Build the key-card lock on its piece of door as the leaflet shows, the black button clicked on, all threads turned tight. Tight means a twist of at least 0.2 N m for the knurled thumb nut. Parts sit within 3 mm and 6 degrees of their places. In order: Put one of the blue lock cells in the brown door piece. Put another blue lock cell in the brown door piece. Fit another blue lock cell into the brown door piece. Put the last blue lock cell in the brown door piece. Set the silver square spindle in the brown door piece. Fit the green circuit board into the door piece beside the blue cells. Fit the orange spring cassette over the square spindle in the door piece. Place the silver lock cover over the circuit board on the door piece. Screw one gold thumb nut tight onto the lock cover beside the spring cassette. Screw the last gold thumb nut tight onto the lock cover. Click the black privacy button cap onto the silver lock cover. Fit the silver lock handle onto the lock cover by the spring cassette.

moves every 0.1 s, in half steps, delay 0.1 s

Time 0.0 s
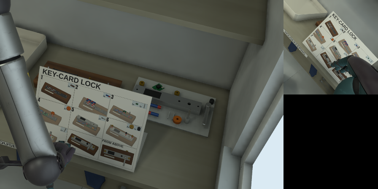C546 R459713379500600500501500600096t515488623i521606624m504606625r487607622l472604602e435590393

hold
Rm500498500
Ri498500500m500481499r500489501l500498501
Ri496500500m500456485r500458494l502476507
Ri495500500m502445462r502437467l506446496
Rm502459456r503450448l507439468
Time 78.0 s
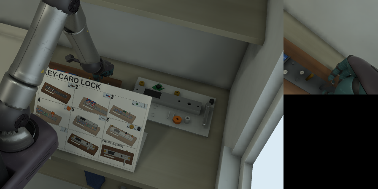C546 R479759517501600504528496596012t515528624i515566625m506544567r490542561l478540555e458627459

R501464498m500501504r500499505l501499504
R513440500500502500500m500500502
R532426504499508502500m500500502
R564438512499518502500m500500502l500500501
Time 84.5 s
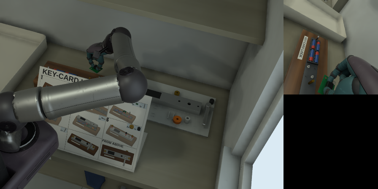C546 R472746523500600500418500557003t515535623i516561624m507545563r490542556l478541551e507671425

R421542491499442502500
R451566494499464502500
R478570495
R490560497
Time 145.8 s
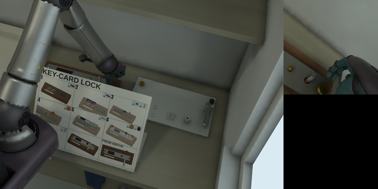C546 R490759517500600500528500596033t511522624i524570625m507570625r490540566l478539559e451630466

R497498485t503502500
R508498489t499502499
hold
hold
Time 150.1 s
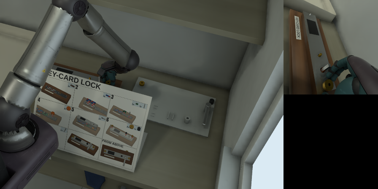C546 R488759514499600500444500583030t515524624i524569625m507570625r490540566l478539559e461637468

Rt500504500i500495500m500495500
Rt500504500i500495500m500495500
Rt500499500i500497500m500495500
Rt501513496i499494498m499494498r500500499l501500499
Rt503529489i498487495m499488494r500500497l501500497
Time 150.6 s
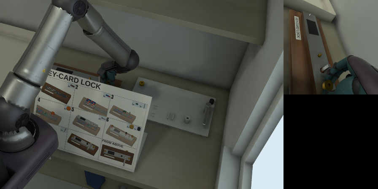C546 R488759514499600500445500583019t515528625i524563626m507563626r490540566l478539559e461637468

Rt505539481i497481492m499483491
Rt504537482m499483491r500500497l501500497
Rt502531487i497484494m499485493r500500497l501501497
Rt502530487
R500498500501504498500t501526489i498486495m500487494r500500497l500500498
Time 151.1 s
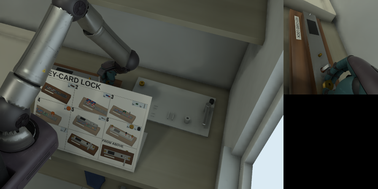C546 R488759514499600500445500583015t516532624i524561625m506562625r490540562l479539555e461637468

R501498498501514498500r500501497l500500498
R501498498501522498500l500500498
R501498498500528500500r500501497l500501498
R501498498500530500500
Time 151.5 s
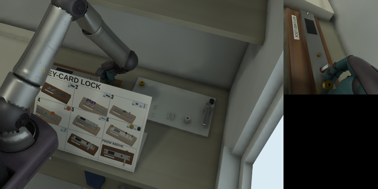C546 R488759514500600500449500586015t516532624i525561625m507563625r490541559l479540553e461636467

R501498498500532500500t502528488m498485493r500501498l500501499
R501498498500532500500t503532486i496485494m498483492l500501499
R501498498500532500500t505535483i496483493m498481491r500501499
R503498499500532500500t506537482i496482493m499480490r499501499
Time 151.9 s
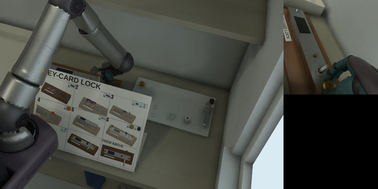C546 R488759514500600500464500593015t514532624i524560625m506563625r490542557l478541551e459634466

R503498499500532500500t507537482
R503498499500532500500r500501500
R503498499501532498500
R504498497501532498500
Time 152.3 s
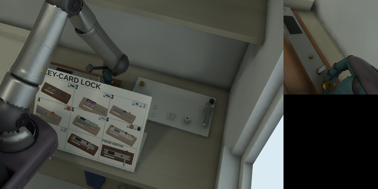C546 R488759514499600500480500598014t512532624i524559625m509563625r490542556l478541551e458633465

R504498497501534498500t510538481i497484493
R504498497500534500500
R504498497500534500500
R504498497500532500500
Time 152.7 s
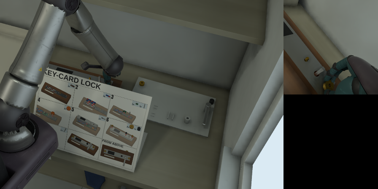C546 R488759514500600500497500600014t512532624i525559625m509564625r490543556l478541551e456631464

R504498497498532499500t511538481m496479489
R504498497498532499500
R504498497498532499500t513538481m495478489
R504498497500534500500
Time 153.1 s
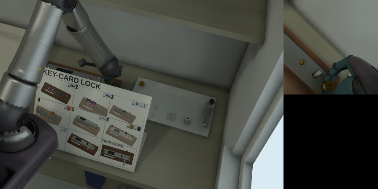C546 R488759514500600500513500599014t511532624i525558625m512564625r490543556l478541551e454630464

R504498497500534500500
R504498497501530498500
R504498497501524498500t515538480m493477488
R504498497501518498500
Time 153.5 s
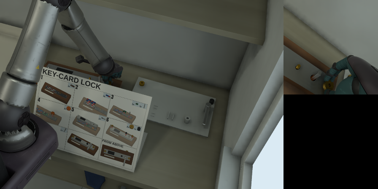C546 R488759515499600500530500595014t512532624i525558625m512564625r490543556l478541551e450629465

R504498497500514500500
R504498497500512500500
R504498497500512500500
R504498497500512500500
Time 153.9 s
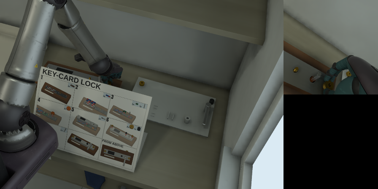C546 R488759515500600500537500593014t514532624i525558625m511564625r490543556l478541551e448629467

R501498498500500500500t514538480m494476487
hold
Rm496477488
R501498498t508537481m502484493
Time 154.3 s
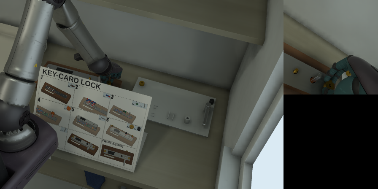C546 R488759515500600500539500592012t519533624i525559625m503561624r490543556l478541551e447629467

Ri495482492m502486493
Rt505536481m500484492
R498498499500506500500
R498498499500512500500
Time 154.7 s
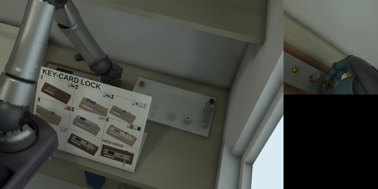C546 R488759514500600500538500592012t520533624i524560625m504560624r490543556l478541551e448629467

R501498498500518500500t505536481
R501498498500522500500
R501498498500520500500
R501498498500516500500
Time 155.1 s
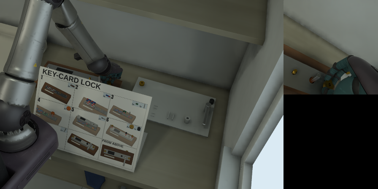C546 R488759514500600500544500590013t518533624i524560625m504561624r490543556l478541551e445629468

R501498498500512500500
R501498498500510500500t506536482m501482491
R501498498500500500500
hold
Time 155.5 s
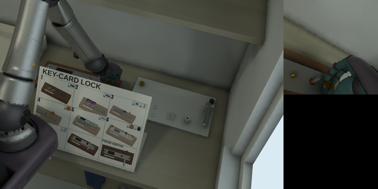C546 R487759514500600500550500587013t517533624i524560625m504562625r490543556l478541551e442629469

hold
hold
hold
R501498498500506500500
R502498496500514500500
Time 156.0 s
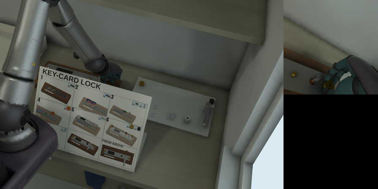C546 R487759514500600500549500587013t516533624i524560625m503562625r490543556l478541551e443629469

R502498496500518500500
R502498496500522500500
R502498496500522500500t506536482m502481490
R502498496500522500500
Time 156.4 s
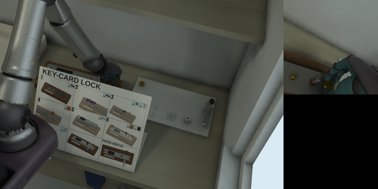C546 R487759515500600500555500584013t515533624i524560625m503562625r490543556l478541551e440629470

R502498496500516500500
hold
R502498496500506500500
hold
